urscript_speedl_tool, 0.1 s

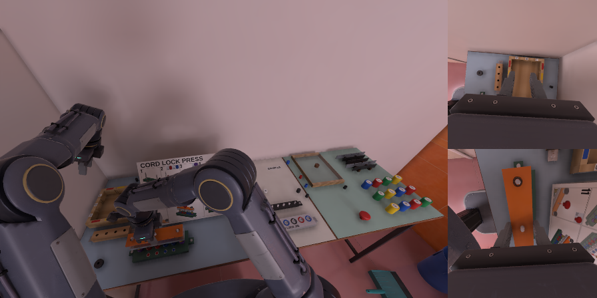R -252 616 252, 0 100 0, -19 0 98, 41. L -506 431 409, -46 88 -8, -18 0 98, 30. Base. Camera 735, 0 64 77, 100 0 0

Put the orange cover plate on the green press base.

speedl(in_tool([-0.002, -0.003, 0.039, 0.00, 0.00, 0.00]), a=5) # right
rq_move(182) # right
speedl(in_tool([0.000, 0.000, 0.000, 0.00, 0.00, 0.00]), a=5) # left
rq_move(186) # left
set_base([0.000, 0.000, 0.00])
